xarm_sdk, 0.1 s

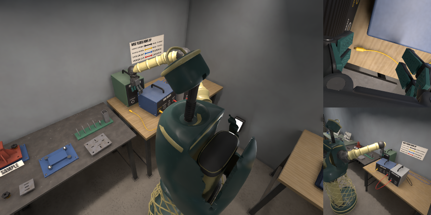R 841 -320 235, -6 -8 -100, -100 -7 6, 90. Base. Camera -216 487 1124, 51 -57 -64, -74 -68 1
arm.set_servo_cartesian([840.7, -319.9, 235.4, 176.3, -4.2, -86.0])
arm.set_gripper_position(683)
base.move(0.0, 0.0, 0.0)

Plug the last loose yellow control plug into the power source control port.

arm.set_servo_cartesian([838.7, -340.0, 246.9, 167.7, -4.1, -85.3])
